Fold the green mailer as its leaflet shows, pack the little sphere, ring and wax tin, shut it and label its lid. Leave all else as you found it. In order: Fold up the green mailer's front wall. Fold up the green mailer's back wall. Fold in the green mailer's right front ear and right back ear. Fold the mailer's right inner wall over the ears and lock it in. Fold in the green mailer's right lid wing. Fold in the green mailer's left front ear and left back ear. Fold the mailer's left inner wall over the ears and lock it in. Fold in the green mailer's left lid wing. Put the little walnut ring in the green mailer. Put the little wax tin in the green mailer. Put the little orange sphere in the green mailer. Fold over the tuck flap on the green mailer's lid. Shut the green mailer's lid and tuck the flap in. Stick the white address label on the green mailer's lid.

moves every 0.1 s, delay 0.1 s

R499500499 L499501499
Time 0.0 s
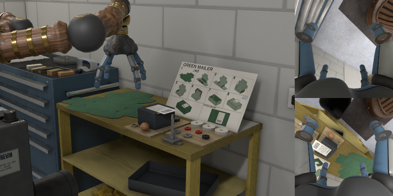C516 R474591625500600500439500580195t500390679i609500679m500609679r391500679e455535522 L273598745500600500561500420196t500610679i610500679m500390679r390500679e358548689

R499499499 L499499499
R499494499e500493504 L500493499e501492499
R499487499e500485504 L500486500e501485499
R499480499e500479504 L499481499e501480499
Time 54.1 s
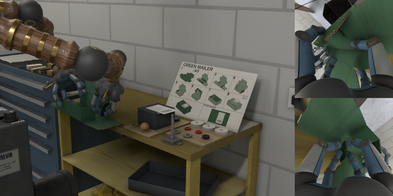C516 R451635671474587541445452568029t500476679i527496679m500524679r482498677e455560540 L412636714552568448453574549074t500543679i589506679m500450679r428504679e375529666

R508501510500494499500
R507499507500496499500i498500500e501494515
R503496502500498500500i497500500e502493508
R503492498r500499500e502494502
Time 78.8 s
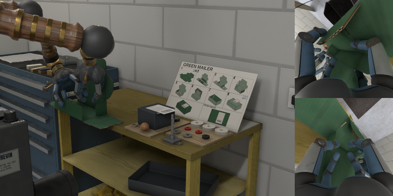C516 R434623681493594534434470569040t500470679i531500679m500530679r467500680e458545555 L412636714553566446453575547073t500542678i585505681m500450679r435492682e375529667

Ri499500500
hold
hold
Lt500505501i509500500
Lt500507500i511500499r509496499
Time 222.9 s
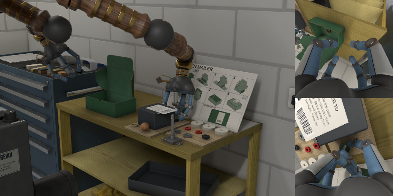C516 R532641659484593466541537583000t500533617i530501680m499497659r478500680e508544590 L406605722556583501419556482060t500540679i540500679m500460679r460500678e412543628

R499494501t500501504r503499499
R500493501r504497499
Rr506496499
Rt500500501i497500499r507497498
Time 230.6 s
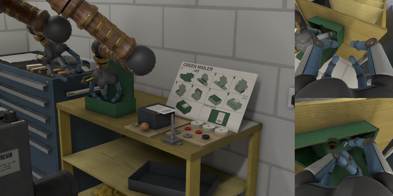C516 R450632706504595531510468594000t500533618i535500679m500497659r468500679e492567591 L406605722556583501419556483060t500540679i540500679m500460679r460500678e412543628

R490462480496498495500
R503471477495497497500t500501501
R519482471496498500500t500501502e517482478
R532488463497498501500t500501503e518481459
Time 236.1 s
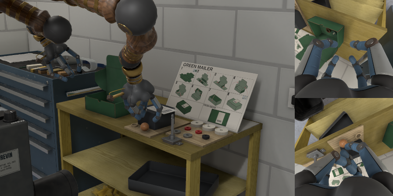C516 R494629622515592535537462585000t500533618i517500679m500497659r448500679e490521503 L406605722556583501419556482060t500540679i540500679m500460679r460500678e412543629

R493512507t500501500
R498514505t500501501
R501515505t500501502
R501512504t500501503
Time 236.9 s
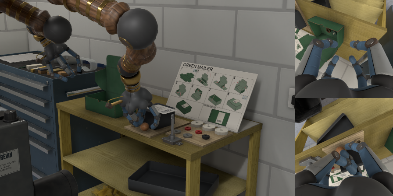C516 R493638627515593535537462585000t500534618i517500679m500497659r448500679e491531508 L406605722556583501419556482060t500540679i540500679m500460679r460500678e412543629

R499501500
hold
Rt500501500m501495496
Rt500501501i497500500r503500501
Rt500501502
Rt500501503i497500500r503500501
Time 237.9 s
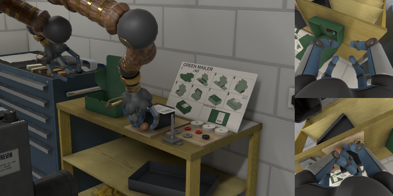C516 R493639627515593535537462585000t500534618i513500679m500497659r453500680e491531508 L406605722556583501419556482060t500540679i540500679m500460679r460500678e412543629

Ri496500498m500495497r506500499
Ri496500499r506500499
Ri496500499m500495497r506500499
Rm500495497r506500499
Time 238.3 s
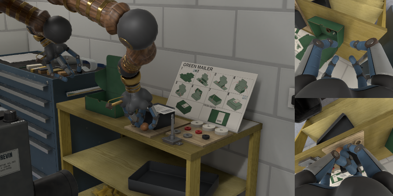C516 R493639627515593535537462585000t500532617i510500678m500496659r458500680e491531508 L406605722556583501419556482060t500540679i540500679m500460679r460500678e412543629

Rt500501502i494500497r507500498
Rt500502503i493500496m500495496r507500498
Rt500502504r508500498
R499500500t500502505i493500496
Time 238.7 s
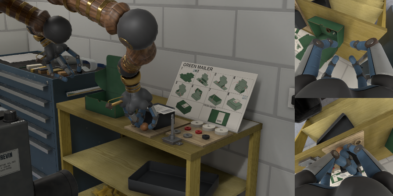C516 R493639627515593535537462585000t500533617i510500679m500496659r459500680e491531508 L406605722556583501419556482060t500540679i540500679m500460679r460500678e412543629

R498499500
R498497500
R498495499
R498493498
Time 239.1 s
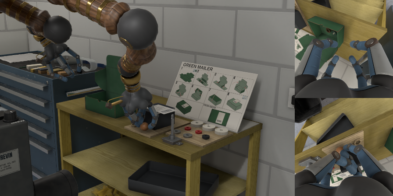C516 R493638627515593534537462585000t500534618i510500679m500498659r459500680e491531508 L406605722556583501419556482060t500540679i540500679m500460679r460500678e412543629

R497492498
hold
R498499500
hold
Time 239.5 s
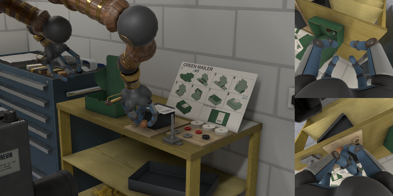C516 R492635626515593535537462585000t500534618i510500679m500498659r459500680e491529507 L406605722556583501419556482060t500540679i540500679m500460679r460500678e412543629

hold
R495488501499499501500
R491476502498499501500
R490472507497498501500
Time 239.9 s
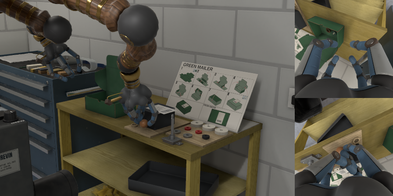C516 R492633626514593534537463585000t500534618i510500679m500498659r459500680e492527508 L406605722556583501419556482060t500540679i540500679m500460679r460500678e412543629

R488474515496497501500e524478523
R485474528495495501500
R481475540495494502500
R479482545496494502500
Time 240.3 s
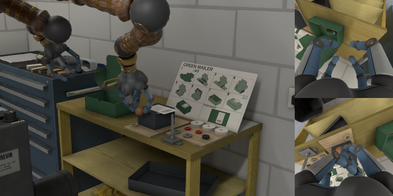C516 R486621633511595530533468589000t500534618i510500679m500498659r459500680e501520517 L406605722556583501419556482060t500540679i540500679m500460679r460500678e412543629

R478489546496494501500
R479493545497494501500e521502563
R480495546497494501500
R479497545498495500500
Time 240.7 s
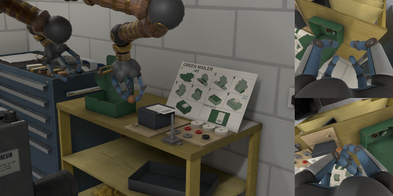C516 R478615653507597524526475593000t500534618i510500679m500498659r459500680e513521544 L406605722556583501419556482060t500540679i540500679m500460679r460500678e412543628

R476498544499495500500
R472500543500496500500e504507555
R469502542501497500500
R467504541502497500500
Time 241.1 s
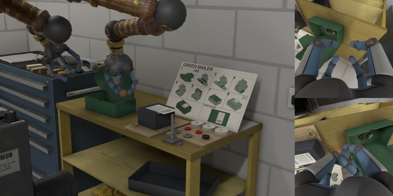C516 R468614672504597522519478596000t500534618i510500679m500498659r459500680e516525570 L406605722556583501419556482060t500540679i540500679m500460679r460500678e412543628

R468508539
R474513535501499499500e491513544
R481519531500499500500e490511539
R493530529498499500500e489512533
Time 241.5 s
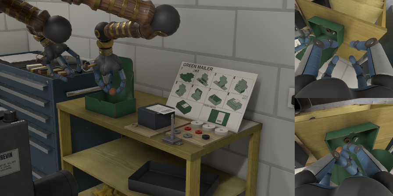C516 R455618690504597523516477596000t500534618i510500679m500498659r459500680e513532591 L406605722556583501419556482060t500540679i540500679m500460679r460500678e412543628

R501538526496500501500e487515529
R504535519496500501500e489512522
R503528511497500500500
R501519505498500500500
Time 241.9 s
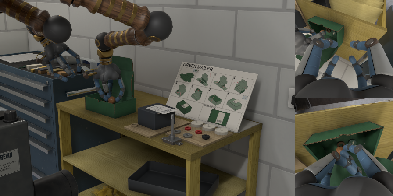C516 R454632701503598517516483597000t500534618i510500679m500498659r459500680e507538604 L406605722556583501419556482060t500540679i540500679m500460679r460500678e412543628

R500512501
R499506499
R499504499
hold
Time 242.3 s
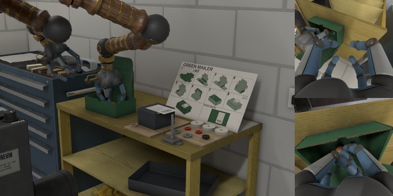C516 R455638702502599515516485598000t500534618i510500679m500498659r459500680e505541606 L406605722556583501419556482060t500540679i540500679m500460679r460500678e412543628

Rt500500503i496500497r506500498
Rt500499500i495499497
Rt500499499i493499496
Ri503499500m500501500r497500499
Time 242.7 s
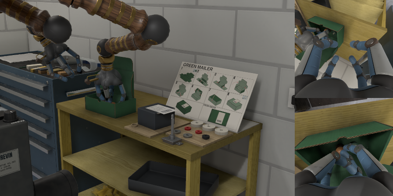C516 R455638702502599515516484598000t500533618i510500678m500497659r459500680e505541606 L406605722556583501419556482060t500540679i540500679m500460679r460500678e412543628

Rt500501500
Rt500501501i503500500r497500499
Rt500501502i503501500r495500500
Rt500501503i503501500m500499500r494500501
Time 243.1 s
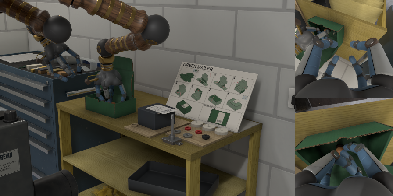C516 R455638702502599515516484598000t500533617i512500678m500498659r456500679e505541606 L406605722556583501419556482060t500540679i540500679m500460679r460500678e412543628

Rt500501504i503501500r496500501
Ri503500501
Rt500500504i503500500
Rt500499500i503500500
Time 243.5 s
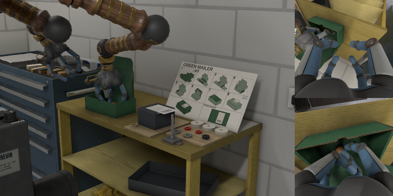C516 R455638702502599515516484598000t500534618i515501678m499500660r451500680e505541606 L406605722556583501419556482060t500540679i540500679m500460679r460500678e412543628

Ri503500500
Ri503500500
hold
Rt500500501r499500499
R499500500t500501502i500500501
R499496500t500501503
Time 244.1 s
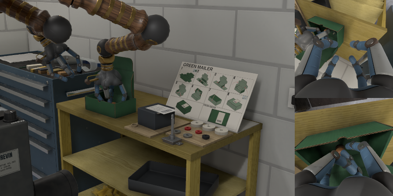C516 R455638702502599515516484598000t500533618i520501678m499499660r451500680e505541606 L406605722556583501419556482060t500540679i540500679m500460679r460500678e412543628

R499490500t500501504
R498483498501501500500t500500503
R497478495502501499500t500499500e507487495
R495471489503499499500e510483489
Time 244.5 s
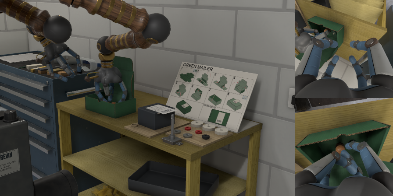C516 R455634702502599516516484597000t500534619i520501679m499500660r450500679e506539605 L406605722556583501419556482060t500540679i540500679m500460679r460500678e412543628

R495465482505498499500e513482479
R498465475505498499500e514482471
R504468471504498499500t500500501e514481466
R513474469503499500500t500501502e512481461
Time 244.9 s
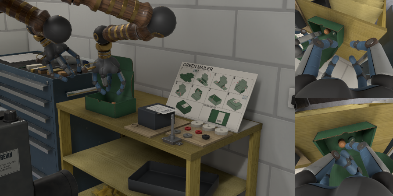C516 R454620695504597523514477596000t500533618i520501679m499499660r450500679e511533597 L406605722556583501419556482060t500540679i540500679m500460679r460500678e412543628

R520481468502501500500t500501503e511482456
R526487464501503501500t500501504e508483449
R528491463500504501500e505485448
R518496476500503500500e502490468
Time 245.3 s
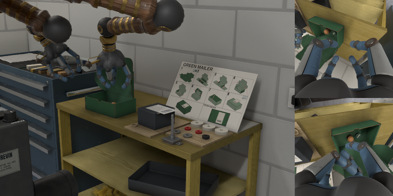C516 R462610680504596527515473595000t500534618i520501679m499500660r450500679e516525576 L406605722556583501419556482060t500540679i540500679m500460679r460500678e412543628

Rt500499500
hold
hold
hold
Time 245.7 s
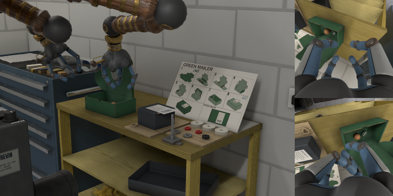C516 R467609674504596527518473595000t500534618i519501679m499499660r450500679e516524568 L406605722556583501419556482060t500540679i540500679m500460679r460500678e412543628

R499500499t500500501
Rt500501502
R499500498t500501503
R499500499t500501504
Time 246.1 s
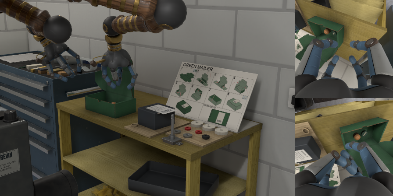C516 R467609674504596527518473595000t500534618i519501679m499499660r450500679e516523568 L406605722556583501419556482060t500540679i540500679m500460679r460500678e412543628

Rt500500503
Rt500499500
hold
Ri503499500m501506505r503500501
hold
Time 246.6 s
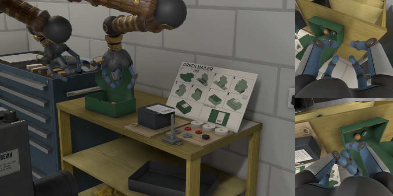C516 R467609674505596527518473595000t500533618i519501679m499499660r450500679e516523568 L406605722556583501419556482060t500540679i540500679m500460679r460500678e412543628

Rt500500501i503500500
Rt500501502i503500500m500506505r503500501
Ri503500500m500506505r503500501
Rt500501503i503500500m500507505r503500501
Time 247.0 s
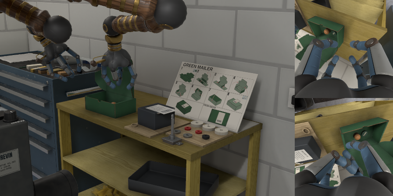C516 R467609674505596527518473595000t500534619i523500679m500507667r454500681e516523568 L406605722556583501419556482060t500540679i540500679m500460679r460500678e412543628

Rt500500502i503500500m500507504r504500500
Rt500499499i503500500m500507504r505500500
Rt500499499i503500500m500507504r505500499
Rt500499499i504500500m500507504r505500499
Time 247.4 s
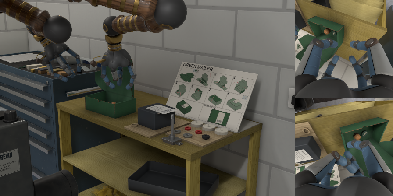C516 R467609674504596527518473595000t500534620i526500679m500515672r458500681e516523568 L406605722556583501419556482060t500540679i540500679m500460679r460500678e412543628

Rt500500499m500507504r506500499
Rm500507503
Rt500501500m500507503r505500499
Rt500501502m500507503r505500499
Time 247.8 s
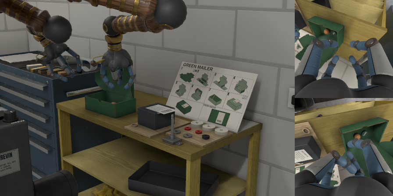C516 R467609674504596527518473595000t500534619i530500679m500523677r464500680e516523568 L406605722556583501419556482060t500540679i540500679m500460679r460500678e412543628

Rr505500499
R498501501
hold
Rt500500501
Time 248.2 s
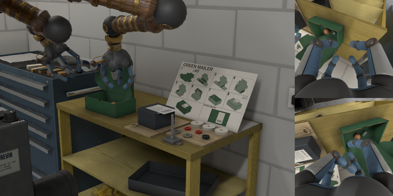C516 R467609675504596527518473595000t500535621i530500679m500529679r469500679e516523568 L406605722556583501419556482060t500540679i540500679m500460679r460500678e412543628

Rt500500502
hold
Rt500495512
Rt500494514
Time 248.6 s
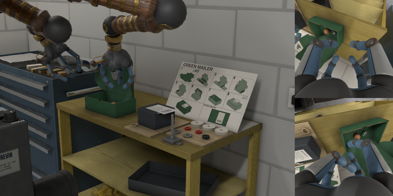C516 R467609675504596527518473595000t500535623i530500679m500529679r470500679e516523568 L406605722556583501419556482060t500540679i540500679m500460679r460500678e412543628

Rt500494514
Rt500493511
Rt500493511
Rt500492511
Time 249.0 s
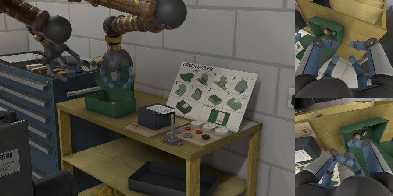C516 R467609675504596527518473595000t500526641i530500679m500529679r470500679e516523568 L406605722556583501419556482060t500540679i540500679m500460679r460500678e412543628

Rt500491512
Rt500491510
Rt500492509
Rt500492507
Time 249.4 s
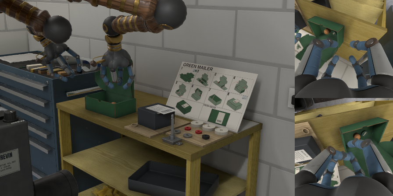C516 R467609675504596527518473595000t500515655i530500679m500529679r470500679e516523568 L406605722556583501419556482060t500540679i540500679m500460679r460500678e412543628

Rt500492506
Rt500493505
Rt500495502
R498498500500502501500t500495502 L501502499500501500500t500497500i497500500m500502500r502500500
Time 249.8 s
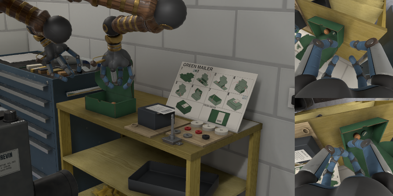C516 R467609675504596527518473595003t500506663i530500679m500529679r470500679e516523568 L406605722556583501419556482060t500540679i540500679m500460679r460500678e412543628

R497487501501512504500t500495502 L512510497500505501500t500491500i492500500m500508500r507500500
R496475503503522506500t500495502 L524518494501509502500t500488500i488500500m500511500r511500500
R495471505504526507500t500495502 L529520493501511503500t500494500i495500500m500510500r511500500e495505491
R495472506504526508500t500495502 L527519494500510502500t500495500i494500500m500505500r504500500e497503495
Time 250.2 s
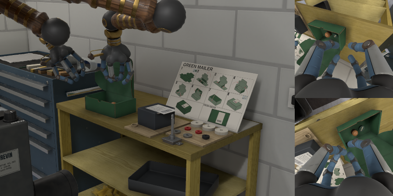C516 R466601676504596528540472587009t500500665i530500679m500529679r470500679e515526566 L414610720554584496416554491043t500530679i531500679m500468679r467500679e410545626

R495474508503525508500t500495502 L523518496500508502500t500499500i499500500m500501500e497504497
R494476510503524508500t500495502 L518516497501506501500t500494498i491500497m500507497r506500497e497504498
R493478512504523507500t500495502 L513513499501504500500t500499500i498500500m500502500r502500500
R494479514505522507500t500495502e497510510 L508511500500502500500t500496498i494500498m500505498r505500498
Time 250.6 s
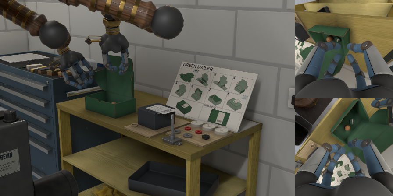C516 R465590680504595532573476564016t500494667i530500679m500529679r470500679e514531567 L423618719551585491414551501033t500526678i526500678m500474678r473500677e409547624

R497480521506522508500t500495502e497510513 L505510502t500502500i502500501m500498501r499500501
R500480527506523509500t500495501e496513518 L503509503t500501501r499500501
R503481533507523509500t500492504e495513522 L502508502t500502501
R505483536507521509500t500487507e495511524 L502507501m500499501
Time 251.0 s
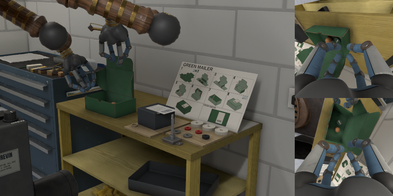C516 R465581690504592538593483533022t500488670i530500679m500529679r470500679e512537573 L426622719551585490414551501034t500527679i526500678m500474678r473500678e408549625

R505485536506518507500t500486508e495509526 L502506501
R504489532505514505500t500488506e496505524 L500506501
R503495525504508503500e497501519 L499507501
R502502519502503501500 L499507500
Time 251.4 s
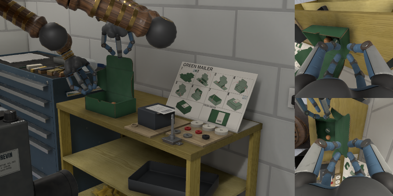C516 R467575705504590544599491508037t500472678i530500679m500529679r470500679e510541584 L427624720551586490414551501035t500527679i527500679m500473679r473500679e408549625

R501510515 L499506499
R500518512 L499506499
R499525510 L499507499
R499528507e495510500 L499508500i501502501
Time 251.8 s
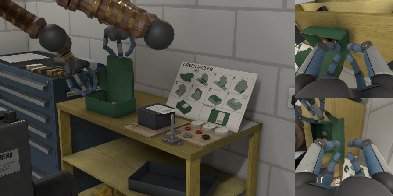C516 R468580711504589545599492507039t500471679i530500679m500529679r470500679e508544589 L427627720551585490414551501035t500527679i526498678m500473679r473500679e407551626

R498519504 Li503504502
R499507501
Li504506503
Li505507504
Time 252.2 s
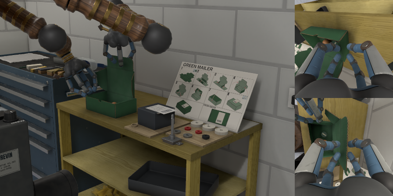C516 R468587713504589545599492507039t500471679i530500679m500529679r470500679e506547589 L427627720551585489414552501035t500527679i525495677m500473679r473500679e407551626

R499500500 Li505508504
Li506509504
Li506510504
Rt500503500i497500500m500497500r503500500 Li507510504
Rt500506500i495500500m500495500r505500500 L499506500i507511504
Ri495500500m500494500 Li508512504
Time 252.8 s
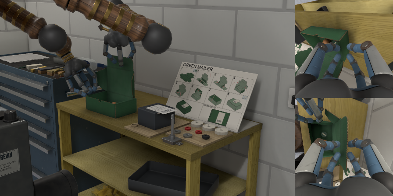C516 R468586713504589545599492507038t500471679i529500679m500529679r470500679e506547589 L427627720551585489414552501035t500527679i525495677m500473679r473500679e407551626

Rt500506500i494500500m500494500r505500500 Li508513505
Rt500506500i494500500m500494500r505500500 Li509514505
Rt500506500i494500500m500494500r505500500 Li509515505
Rt500506500i494500500m500494500r506500500 Li510516504
